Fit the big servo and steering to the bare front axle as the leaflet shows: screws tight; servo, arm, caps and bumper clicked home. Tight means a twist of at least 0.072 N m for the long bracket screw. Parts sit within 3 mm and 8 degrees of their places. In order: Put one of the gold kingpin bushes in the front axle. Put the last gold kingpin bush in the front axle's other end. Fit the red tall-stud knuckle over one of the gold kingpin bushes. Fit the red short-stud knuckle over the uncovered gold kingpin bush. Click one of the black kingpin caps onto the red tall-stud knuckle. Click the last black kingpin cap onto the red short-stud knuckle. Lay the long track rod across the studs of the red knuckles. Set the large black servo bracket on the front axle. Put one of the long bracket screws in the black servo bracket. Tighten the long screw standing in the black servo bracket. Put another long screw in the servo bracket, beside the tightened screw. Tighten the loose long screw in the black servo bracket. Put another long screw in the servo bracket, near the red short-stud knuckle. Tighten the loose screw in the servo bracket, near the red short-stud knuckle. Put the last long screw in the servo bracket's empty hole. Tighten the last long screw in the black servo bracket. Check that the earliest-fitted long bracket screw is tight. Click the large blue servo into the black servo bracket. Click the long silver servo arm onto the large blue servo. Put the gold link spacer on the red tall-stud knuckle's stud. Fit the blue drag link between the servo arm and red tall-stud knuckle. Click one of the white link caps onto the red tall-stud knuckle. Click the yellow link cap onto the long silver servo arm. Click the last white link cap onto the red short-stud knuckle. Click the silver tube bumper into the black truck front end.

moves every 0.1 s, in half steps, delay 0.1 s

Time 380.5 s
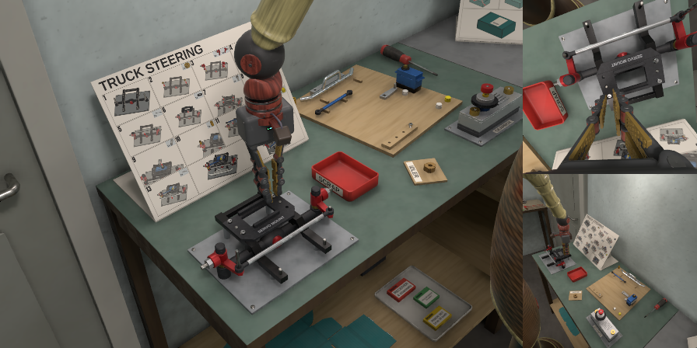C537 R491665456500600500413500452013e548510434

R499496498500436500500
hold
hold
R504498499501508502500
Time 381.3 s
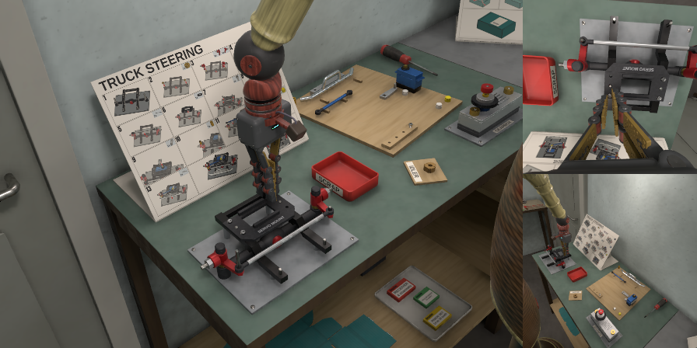C537 R490665456500600500422500437008e548510434

R506496500500564500500
R504496499500518500500
R499496498500460500500
R497496497500416500500
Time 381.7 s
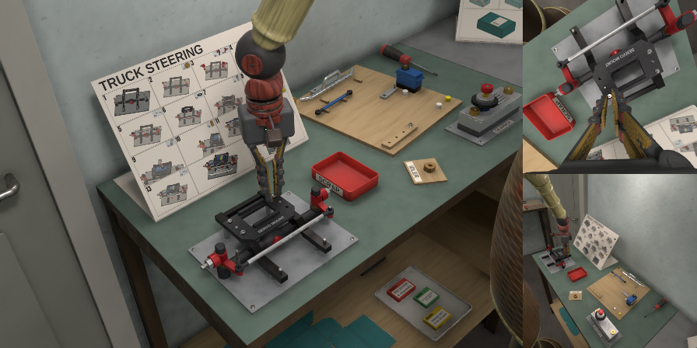C537 R491665456500600500403500475012e548510434

R499496496498396501500
R499496496498400501495
R501496497500436500500
hold
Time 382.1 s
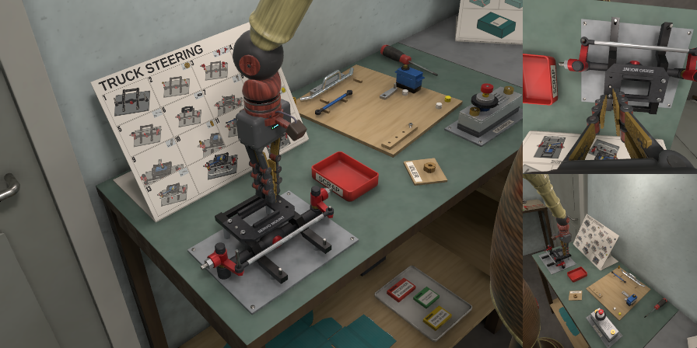C537 R490665455500600500436500423012e548511434

hold
R504496499501508502500
R504496501501544502500
R505496503500582500500
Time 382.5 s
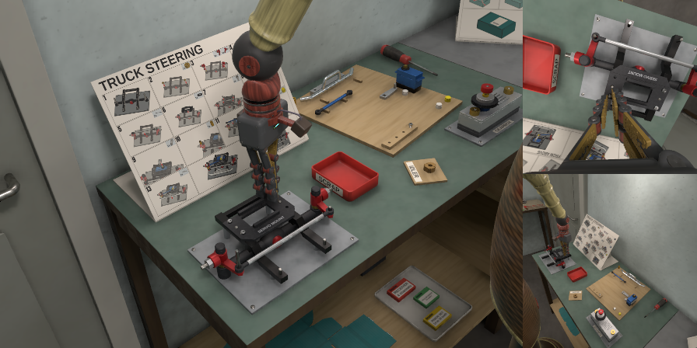C537 R490665455500600500443500418008e548510433

R507496502500602500500
R507496502500600500505
R504496501500566500500
R502496499500518500500
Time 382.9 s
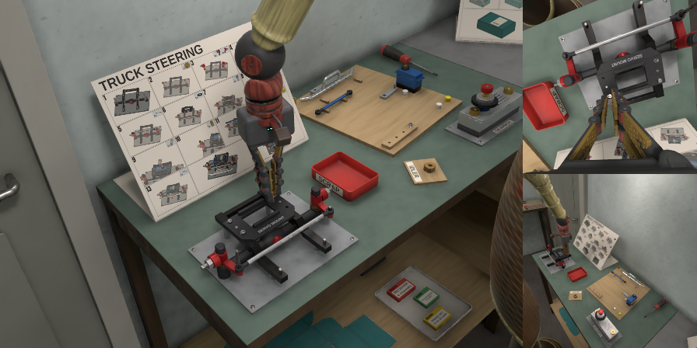C537 R491665456500600500405500469008e548510434

R499496498500460500500
R499498498500416500500
R499496496499396503500
R501496496498400501495
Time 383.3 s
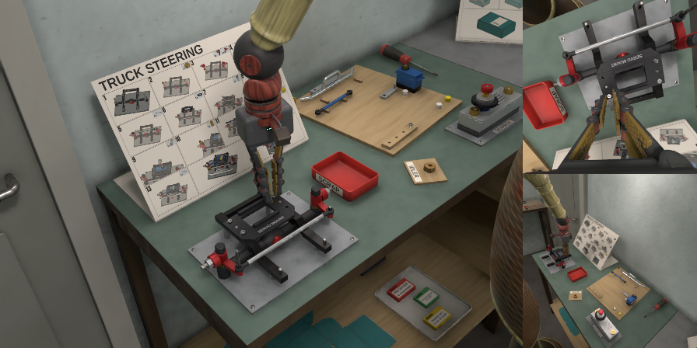C537 R490665455500600500412500452013e548511434

R501496497500436500500
hold
hold
R504498499500508500500
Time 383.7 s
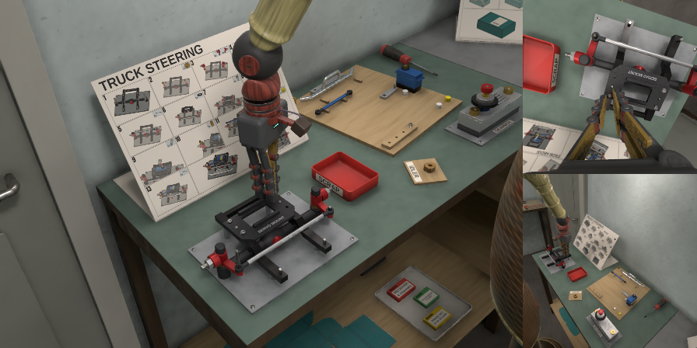C537 R490665455500600500445500417013e548511434

R504498501500544500500
R507496502500582500500
R507496502500602500500
R507496502501600502504
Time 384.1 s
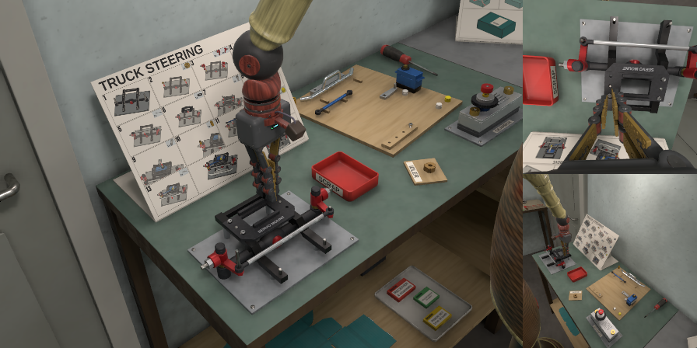C537 R490665455500600500422500437008e548511434

R506496500501564502500
R504496499500518500500
R499496498500462500500
R497496497500416500500
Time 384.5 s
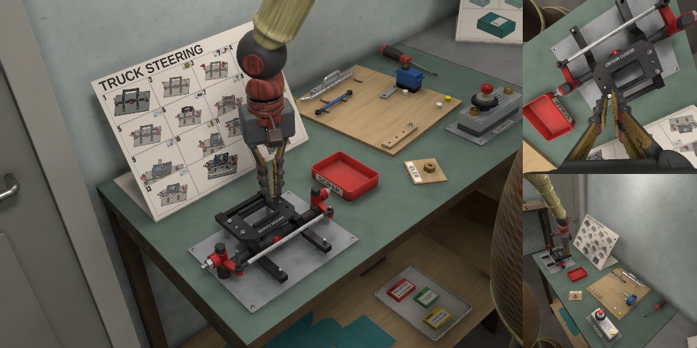C537 R491665456500600500402500478008e549510434

R498496494500394500500
R501496496500400500500
R501496497500436500500
hold
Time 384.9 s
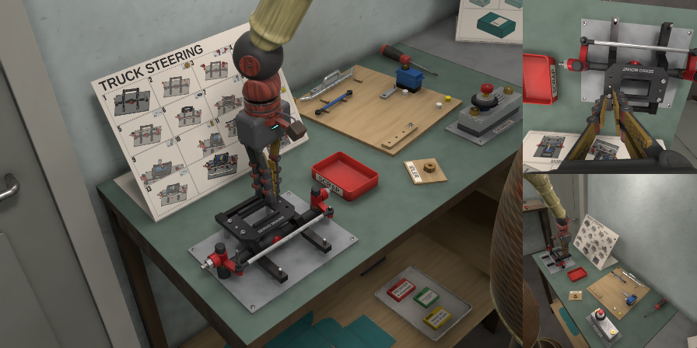C537 R490665455500600500436500423012e548511434

hold
hold
R504498499500506500500
R504498499500510500488
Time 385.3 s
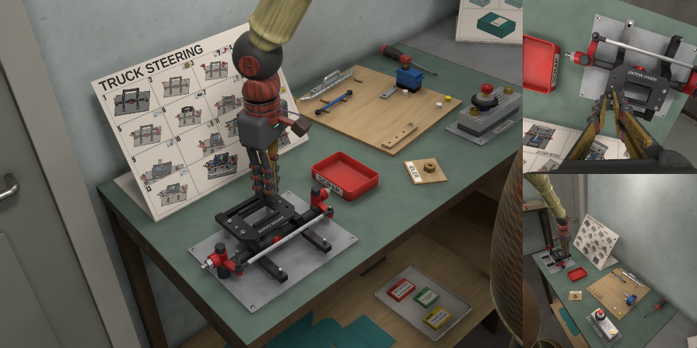C537 R490665455500600500445500417012e548511434

R504498501500508500500
hold
hold
hold
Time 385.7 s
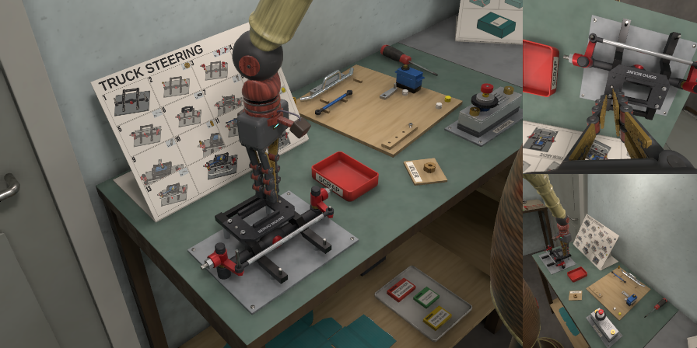C537 R490665455500600500441500419010e548511434

hold
hold
hold
hold
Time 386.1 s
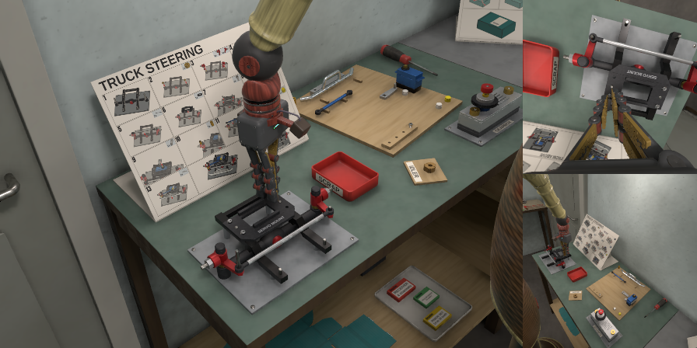C537 R490666455501600500441500419007e548511434

hold
R504498499501510502500
R504498501501520502500
R504498501500526500500
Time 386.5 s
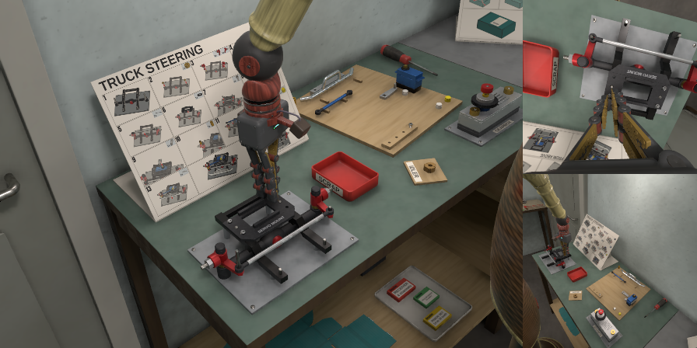C537 R490666455500600500439500421007e548511434

R504498501500526500500
R504498501500526500500
R504498501500524500500
R504498499500518500500
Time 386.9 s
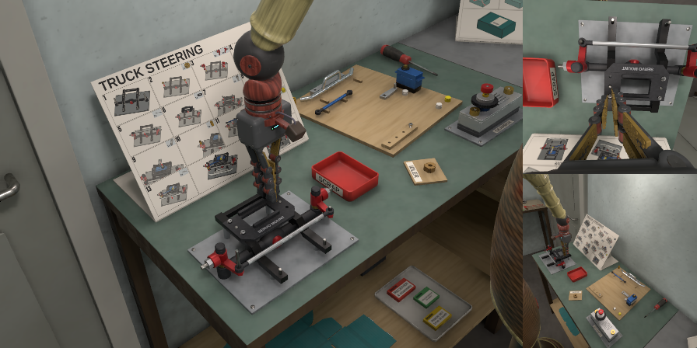C537 R490666455500600500425500433007e548511434

R504498499500512500500
R504498499500510500500
R504498499500510500500
R502498499500508500500
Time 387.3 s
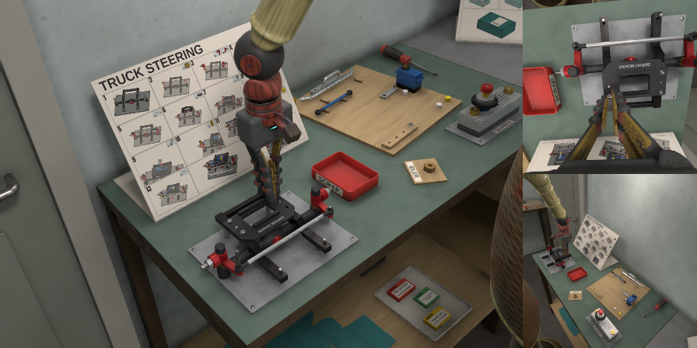C537 R491666455500600500419500441007e548511434

R502498499501508502500
R502498499501508502500
R502498499500508500500
R502498499500508500500
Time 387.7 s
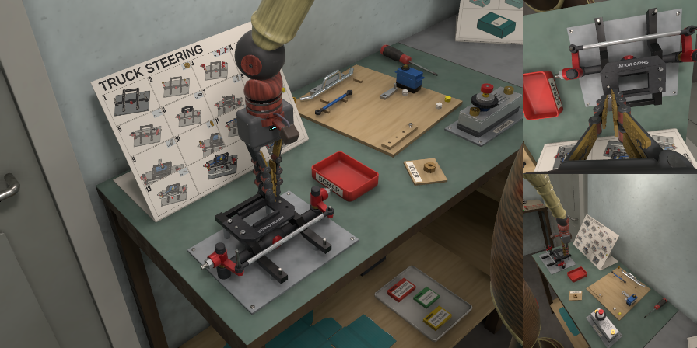C537 R491666455500600500415500447007e548511434

R502498499500510500500
R504498499501510502500
R504498499501510502500
R504498499500514500500
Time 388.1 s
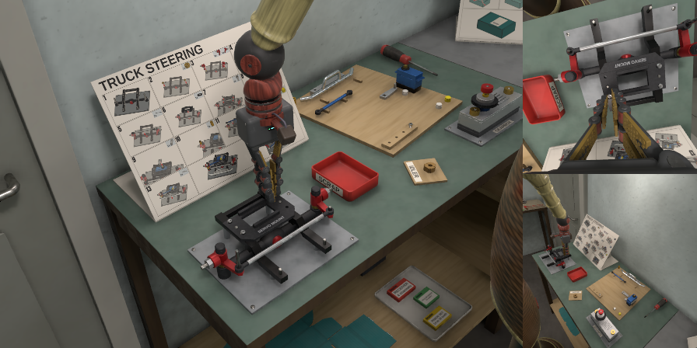C537 R491666456500600500412500452007e548511434

R504498499500520500500
R504498499500518500500
R502498499500512500500
R502498499500508500500
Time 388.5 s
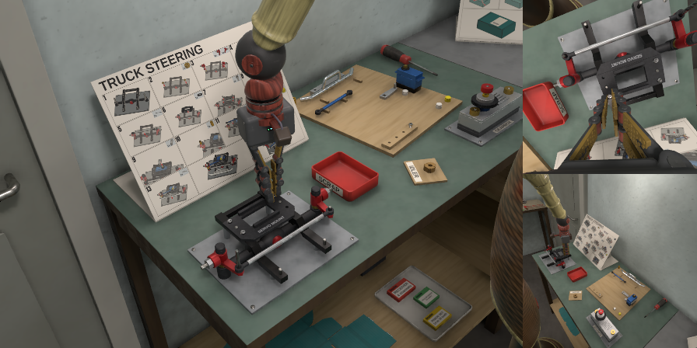C537 R491666456500600500407500464007e548511434

R502498499500508500500
R502496499500498500500
hold
hold
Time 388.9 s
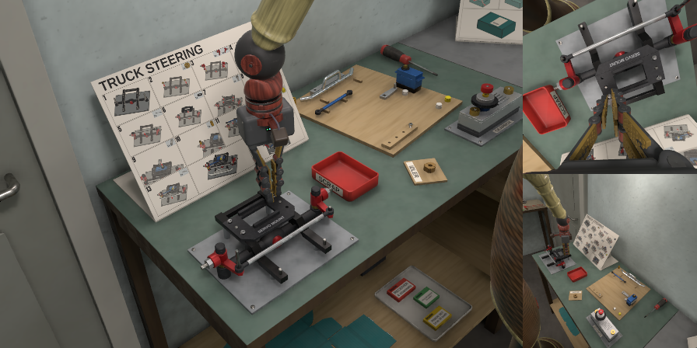C537 R491666456500600500406500466007e548511434

hold
hold
R504496499501510502500
R504496501501520502500
R504496501501526502500
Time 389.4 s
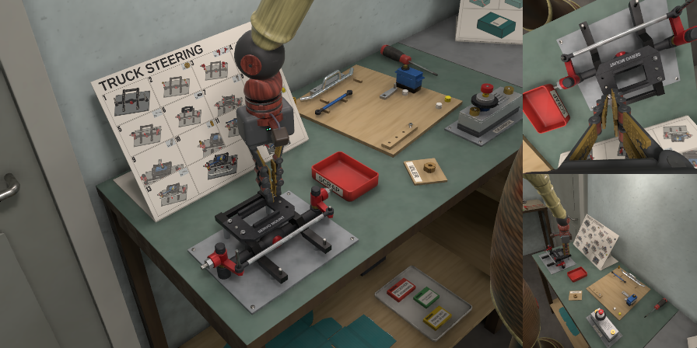C537 R491666456500600500406500467007e548510434

R504496501500524500500
R504496501500516500500
hold
hold
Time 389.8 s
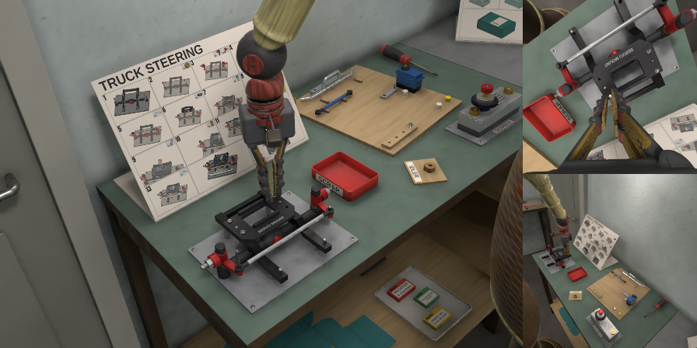C537 R491666456500600500402500482007e549510434

R502496499500502500510
R502496499500502500505
hold
R502496499502494499500
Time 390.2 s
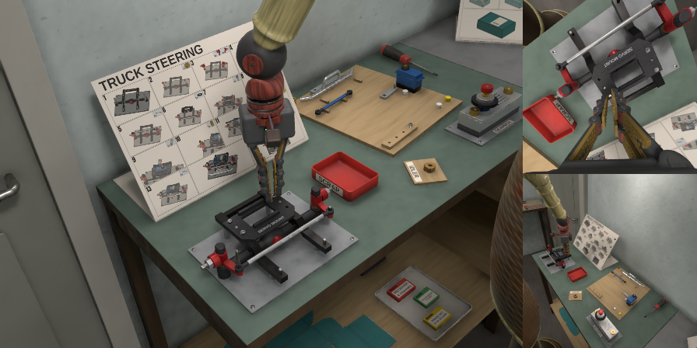C537 R491666456500600500401500483007e549510434

R502498499500458500500
R499498496500418500500
R499498496500398500500
R501498496500402500488
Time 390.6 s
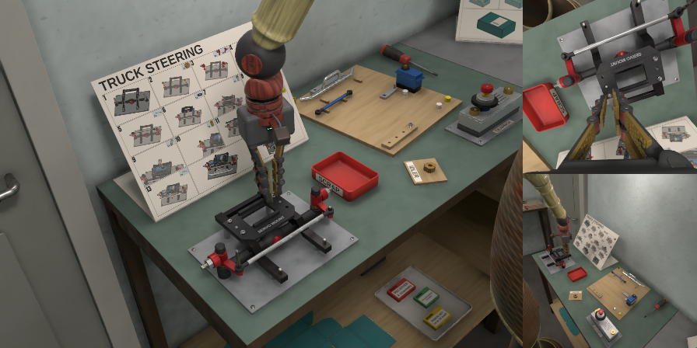C537 R491665456500600500416500446012e548511434

R503498497500438500500
R504498499500476500500
hold
hold
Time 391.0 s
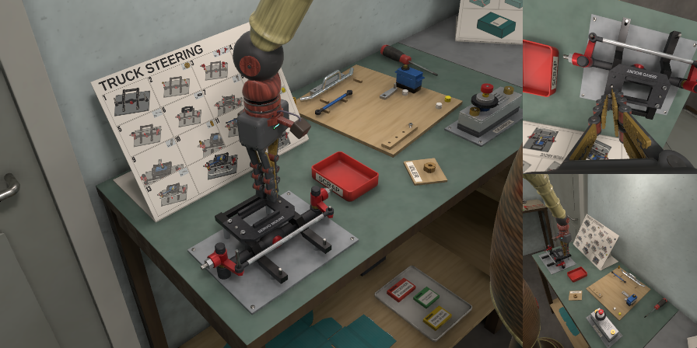C537 R490666455500600500441500419008e548511434

hold
hold
hold
R506496500500512500500
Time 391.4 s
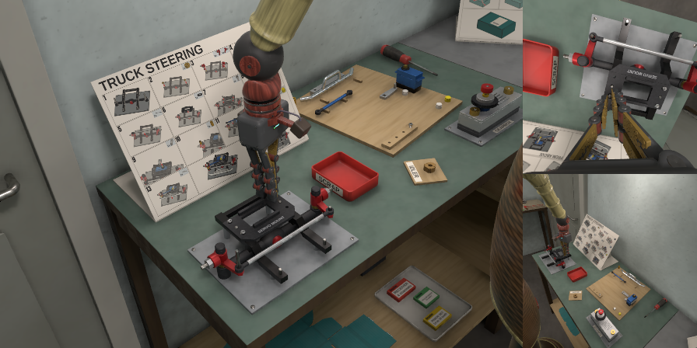C537 R490666455500600500441500419007e548511434

R506496500500522500500
R506496500500526500500
R506496500500526500500
R504496499500498500500
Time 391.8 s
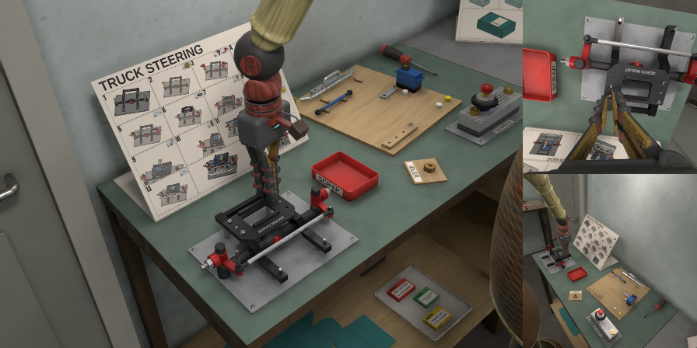C537 R490666455500600500433500426007e548510434

hold
hold
hold
hold
R504496501500510500500
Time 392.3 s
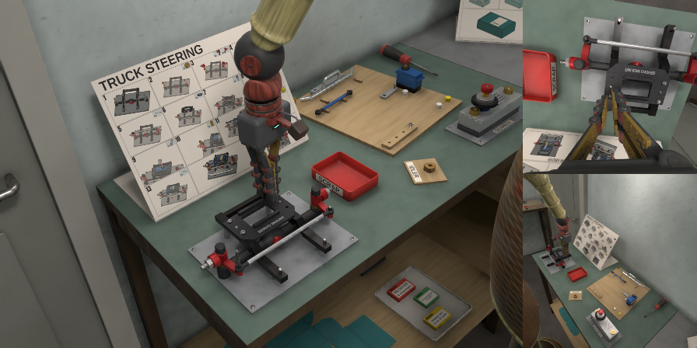C537 R490666455500600500433500426007e548510434

R504496501500518500500
R504496501500524500500
R504496501500524500500
R504496501500526500500
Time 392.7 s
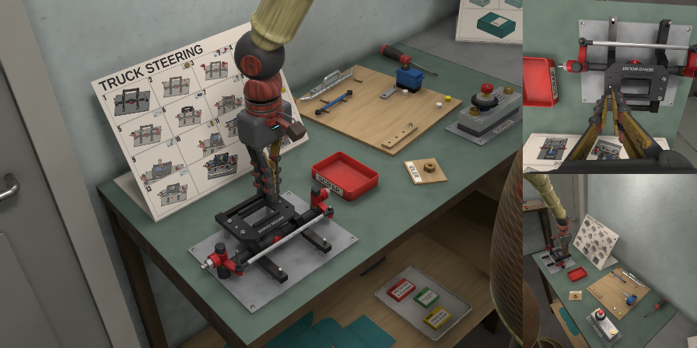C537 R491666455500600500426500433007e548510434

R503496501500524500500
R503496501
R503496501500506500500
hold
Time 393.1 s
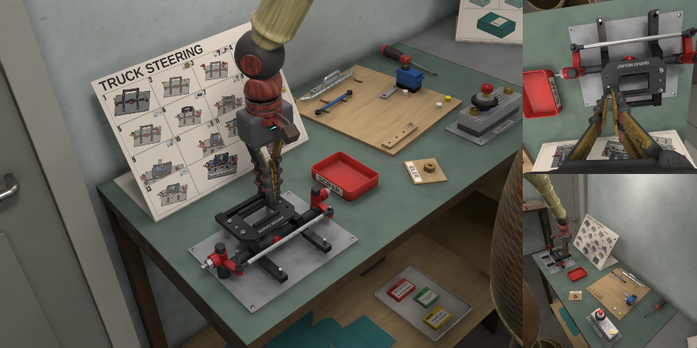C537 R491666455500600500417500444007e548511434

hold
R503496501502500499510
R503496501502500499506
hold
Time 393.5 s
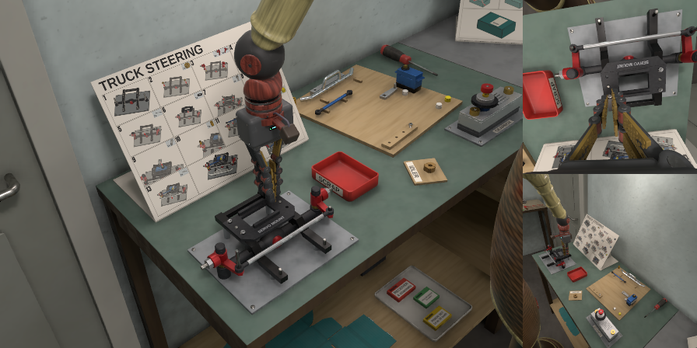C537 R491666455500600500416500445007e548511434

hold
hold
hold
hold
